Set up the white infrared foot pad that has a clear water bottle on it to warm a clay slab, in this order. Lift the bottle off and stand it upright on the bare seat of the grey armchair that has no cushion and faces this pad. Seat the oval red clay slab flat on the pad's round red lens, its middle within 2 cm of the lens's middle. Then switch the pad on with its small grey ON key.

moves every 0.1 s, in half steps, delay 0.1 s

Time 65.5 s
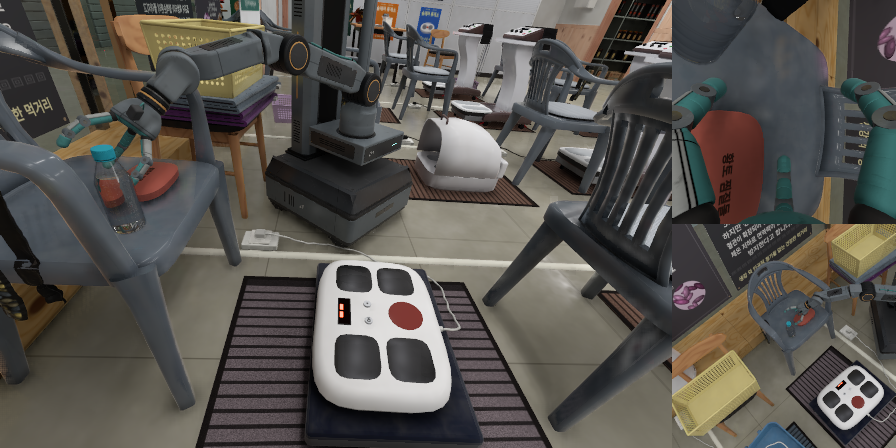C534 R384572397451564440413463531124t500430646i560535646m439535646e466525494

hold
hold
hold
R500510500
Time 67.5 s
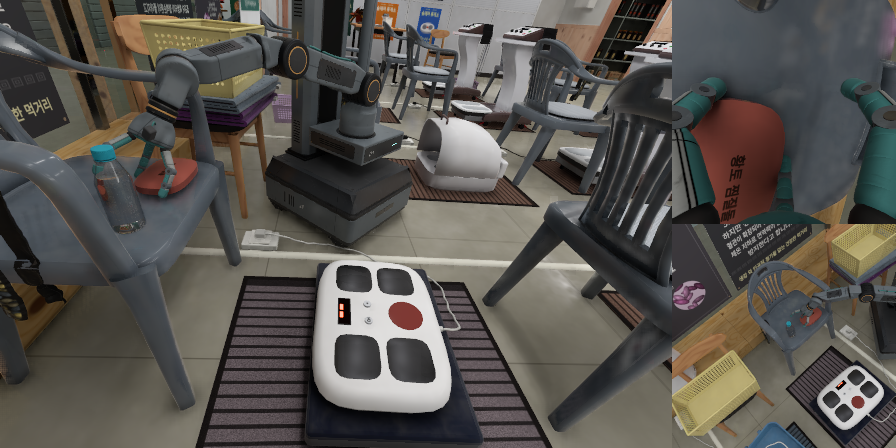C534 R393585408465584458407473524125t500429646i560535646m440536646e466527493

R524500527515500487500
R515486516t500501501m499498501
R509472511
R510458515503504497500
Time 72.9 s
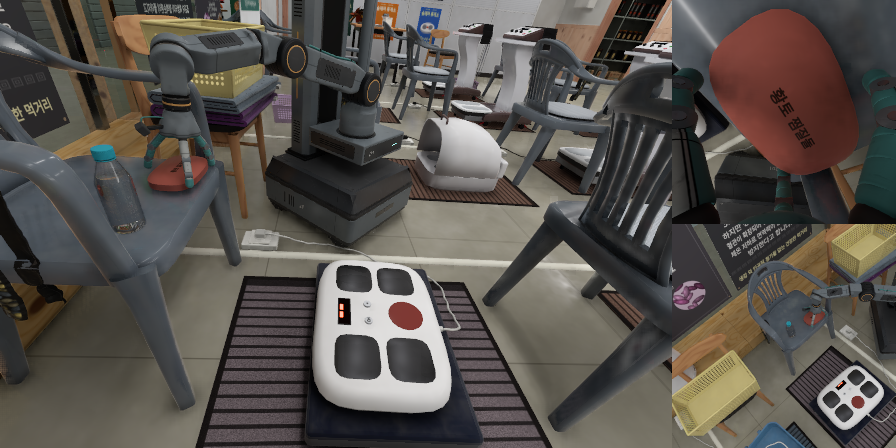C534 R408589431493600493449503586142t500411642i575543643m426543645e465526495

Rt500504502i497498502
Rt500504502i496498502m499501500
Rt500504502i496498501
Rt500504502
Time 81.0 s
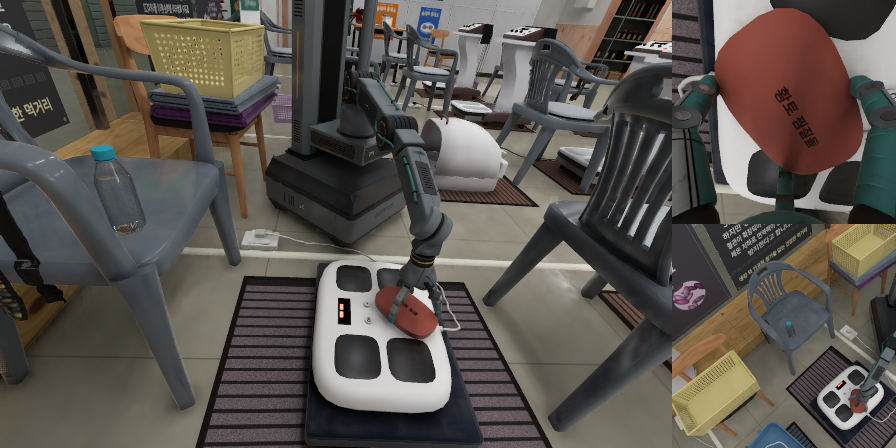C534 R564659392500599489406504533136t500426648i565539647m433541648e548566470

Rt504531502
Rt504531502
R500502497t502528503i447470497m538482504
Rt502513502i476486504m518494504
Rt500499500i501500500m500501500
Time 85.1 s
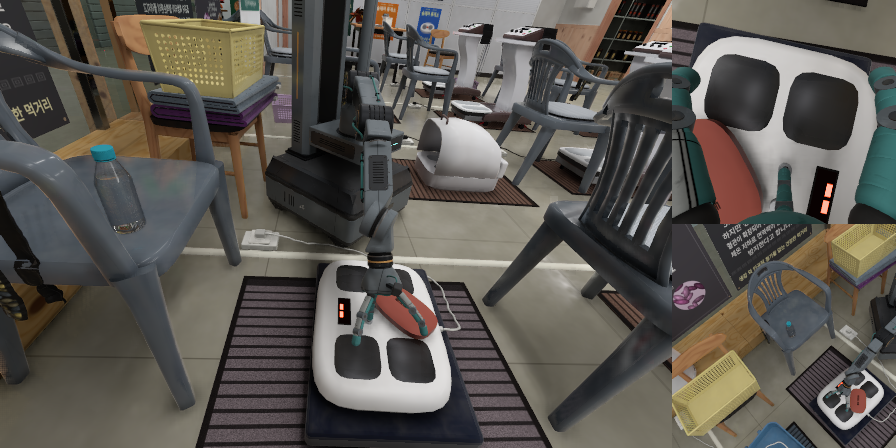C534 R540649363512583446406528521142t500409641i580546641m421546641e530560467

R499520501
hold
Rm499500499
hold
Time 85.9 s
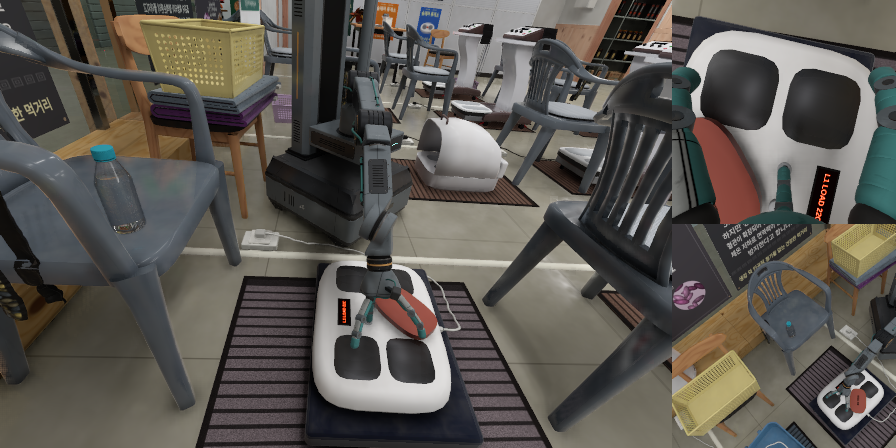C534 R540651364512584447406527522142t500409641i580546641m423544642e530564468

R501508499m496502498
R501492499
R503472500m496503497
R501438501503500500500m495503497
R500404506513500501500
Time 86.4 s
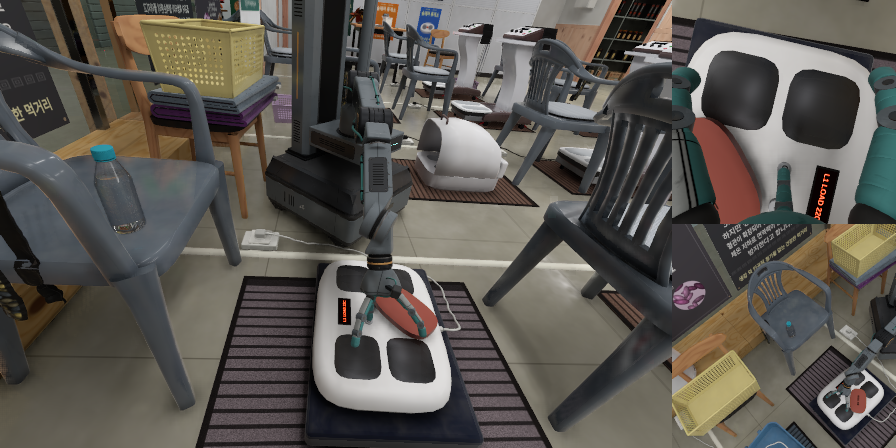C534 R540649364512584447406527522142t500409641i580546641m420546641e530562467

R500380511526500502500m501500500
R499376516534500502500m502499501
R496386519531500502500
R496406519526500502500m501499501
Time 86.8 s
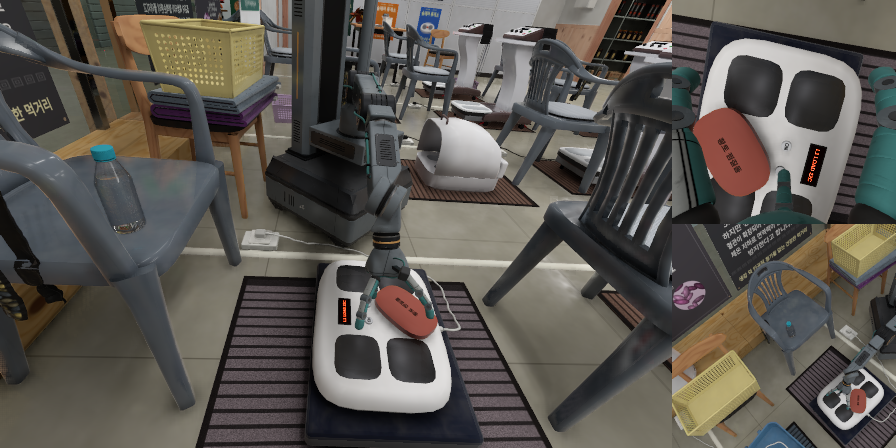C534 R540634365512589456406525524142t500409641i580546641m420547640e530552467

R498428517517502502500
R499450513
R500470508
R500484506503500500500
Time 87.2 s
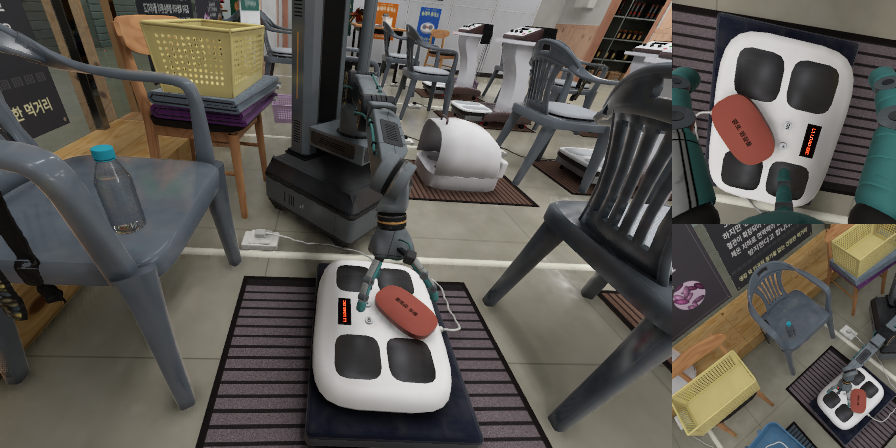C534 R540621368511594466406521527142t500409641i580546641m421546641e530553467

R500492503
hold
hold
hold
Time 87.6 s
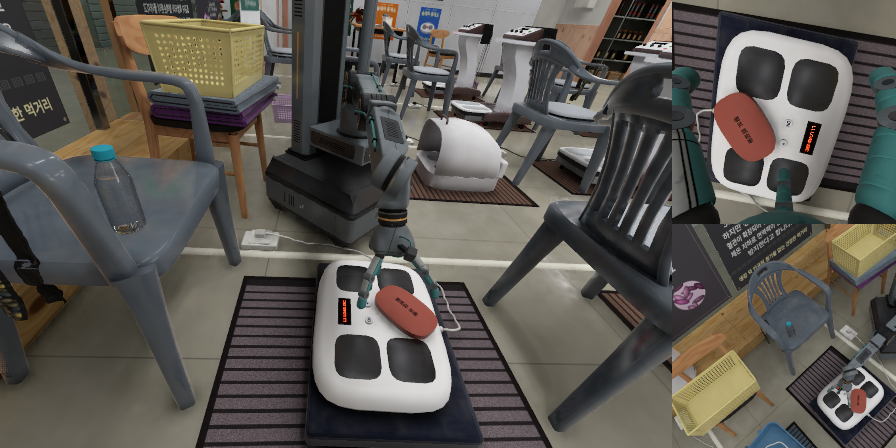C534 R540620368511594467406520527142t500409641i580546641m421546641e530552467

hold
hold
hold
hold
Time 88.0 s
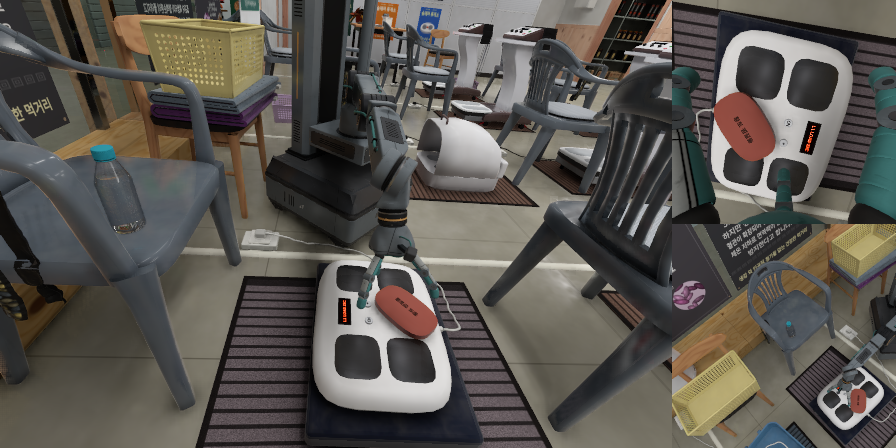C534 R540620368511594467406520527142t500409641i580546641m421546641e530553467

hold
hold
hold
hold
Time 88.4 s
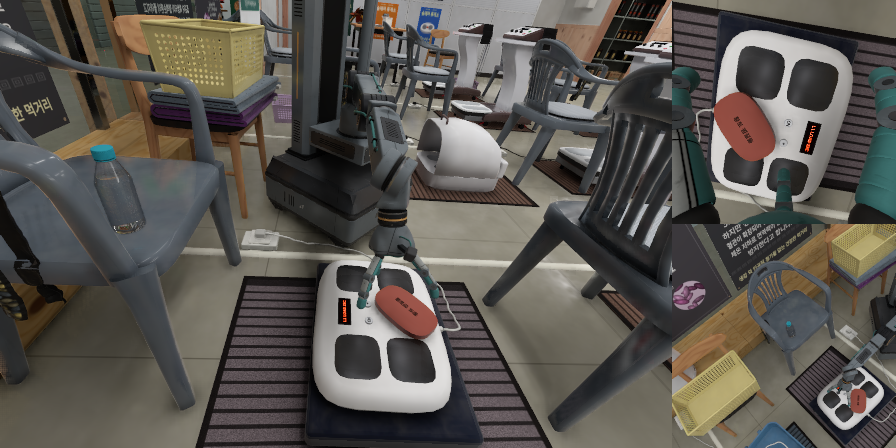C534 R540620368511594467406520527142t500409641i580546641m421546641e530553467

done
